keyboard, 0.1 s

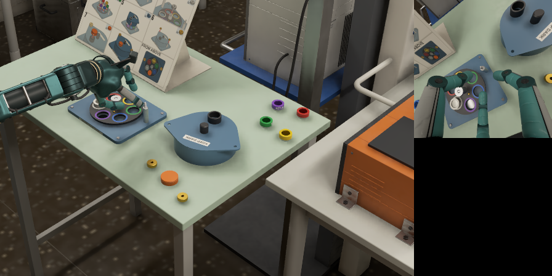R -183 996 1449, 47 79 39, -16 51 -85, 46, tips 0 -31 152, 27 15 152, -27 16 152. Base. Camera 1979, 1 61 79, 100 -1 0

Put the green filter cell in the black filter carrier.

> d11 r2 s9 k1
